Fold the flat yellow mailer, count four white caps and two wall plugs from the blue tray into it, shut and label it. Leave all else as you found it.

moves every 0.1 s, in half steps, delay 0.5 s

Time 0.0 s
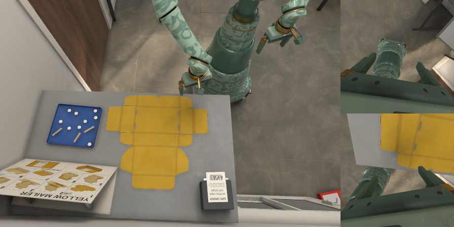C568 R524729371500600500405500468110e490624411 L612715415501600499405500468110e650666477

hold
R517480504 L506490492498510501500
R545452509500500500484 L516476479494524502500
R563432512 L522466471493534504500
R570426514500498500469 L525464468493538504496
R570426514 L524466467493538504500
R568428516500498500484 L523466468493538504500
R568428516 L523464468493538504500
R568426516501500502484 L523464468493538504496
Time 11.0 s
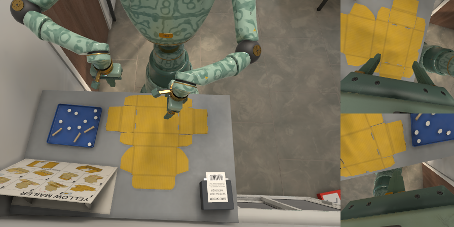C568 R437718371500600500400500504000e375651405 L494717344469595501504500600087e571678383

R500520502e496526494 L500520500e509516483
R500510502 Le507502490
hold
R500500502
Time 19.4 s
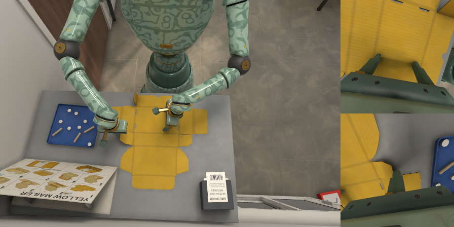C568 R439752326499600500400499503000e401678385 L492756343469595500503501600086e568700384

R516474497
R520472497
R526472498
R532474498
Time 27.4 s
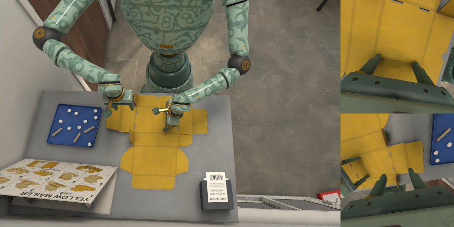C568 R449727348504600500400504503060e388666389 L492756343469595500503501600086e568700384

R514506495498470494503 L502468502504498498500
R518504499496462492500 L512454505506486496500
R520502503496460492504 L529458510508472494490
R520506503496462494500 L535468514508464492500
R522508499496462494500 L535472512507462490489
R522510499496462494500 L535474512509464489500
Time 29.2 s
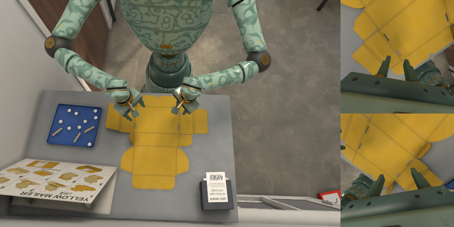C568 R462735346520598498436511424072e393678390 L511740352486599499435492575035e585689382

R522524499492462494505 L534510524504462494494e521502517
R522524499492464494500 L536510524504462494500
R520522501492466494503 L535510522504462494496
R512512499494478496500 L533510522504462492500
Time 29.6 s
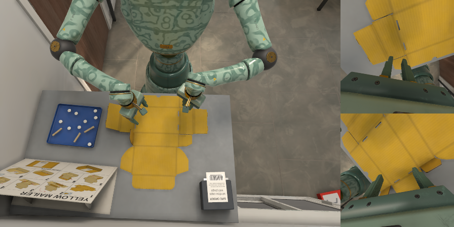C568 R466740345525597498460508409080e395682390 L518742356491600498416493554023e590688384

R504504500 L529510522504464494500
L519506515502476496500
hold
hold
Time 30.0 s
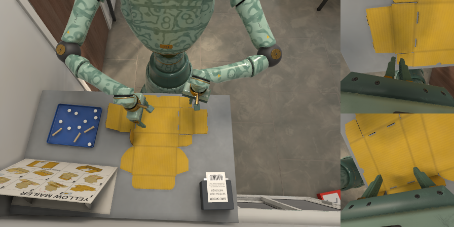C568 R470745345528596499483504401085e399686390 L525744360495600498405496531011e596688388

L500500500500502500495
hold
hold
hold
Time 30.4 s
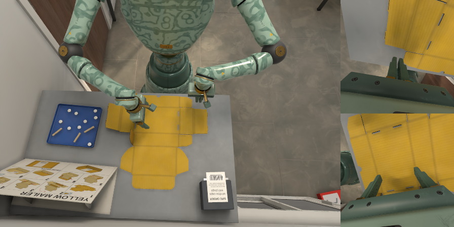C568 R472747345531595499496500400088e400688391 L532746365500600500400500504005e599687390

hold
hold
hold
hold
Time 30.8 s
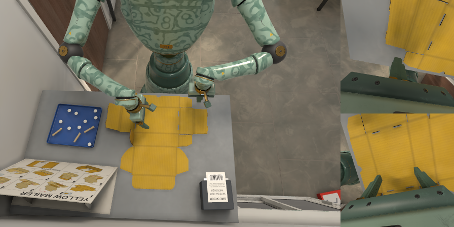C568 R472747345531595499496500400088e400688391 L532746365500600500400500504000e599687390

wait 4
R500496504
hold
hold
hold
R500530502 L490528503
R502558504 L484554503
R500558504 L486558503
R500540502 L492544500
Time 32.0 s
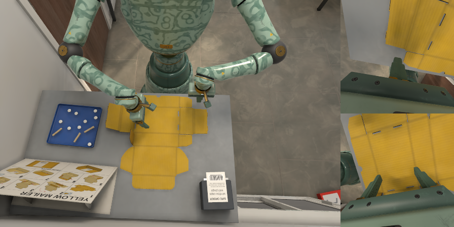C568 R472747345531595499496500400088e400688391 L532746365500600500400500504000e599687390

R500530502 L498524502
R500526502 L500508502
R500528502500500500500 L496502500
L488502497
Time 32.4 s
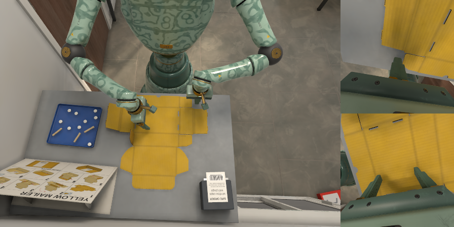C568 R473755346531595499496501400088e401690392 L530753365500600500400500504000e597690391

L484500497
L484500497
hold
L492500498
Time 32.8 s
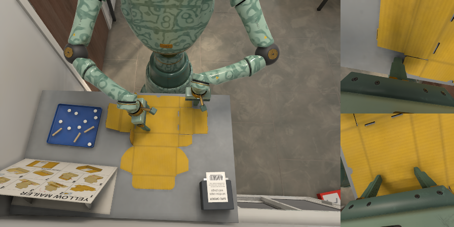C568 R473758346531595499496500400088e403693393 L529758365500600500400500504000e595693392

hold
hold
L492492498
L492484498
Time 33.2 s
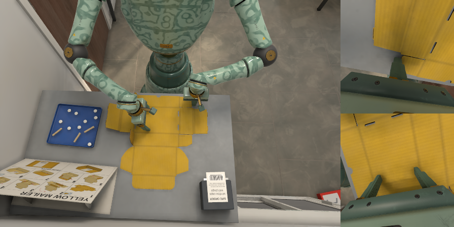C568 R473758346531595499496500400088e403693393 L527758365501600500400501504000e594694391

L488474497
L484468497
L478466497
L478470497
L500492496
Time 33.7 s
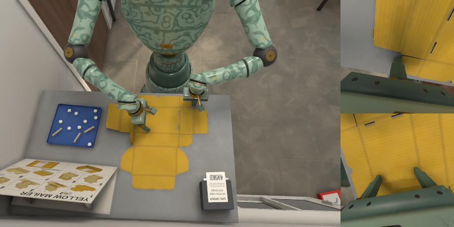C568 R473758346531595499496500400088e403693393 L527757365501600500400501504000e593693391

L524520497
L526538496
L510540497
L492526498
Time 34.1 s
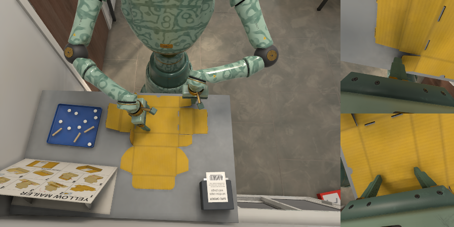C568 R473758346531595499496500400088e403693393 L526752366501600500400501504000e593691388

L484506499
L486490497
R500528502 L488478497
L484472497
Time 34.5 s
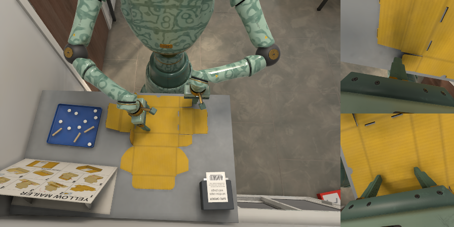C568 R473758346531595499496500400088e402693393 L528753365500600500400500504000e595691390

L480470497
L476470497
L470474498
L454476499e463502478
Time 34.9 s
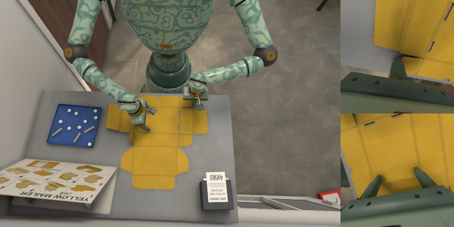C568 R473758346531595499496500400088e403693393 L527756366500600500400500504000e593693390

L436482500
L424498499
L426516500
L436536500
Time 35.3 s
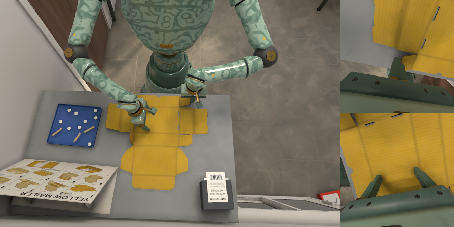C568 R473758346531595499496500400088e403693393 L523749366500600500400500504000e592690387

L450550501
L470552500
L488540499
L510494495
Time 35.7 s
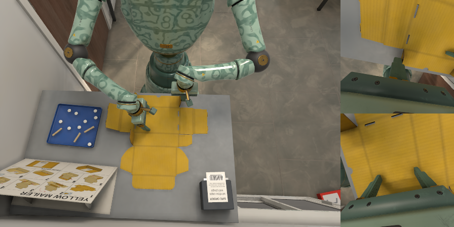C568 R473758346531595499496500400088e403693393 L513746366500600500400500504000e582691382

L525452488
L536436470
L544444457
L545452449
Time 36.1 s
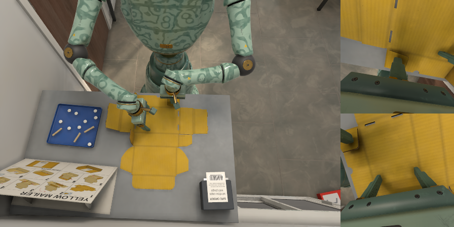C568 R473758346531595499496500400088e403693393 L501755366500600500400500504000e571696382

L545458445e530472492
L542476429e518484497
L543498411
L544508403
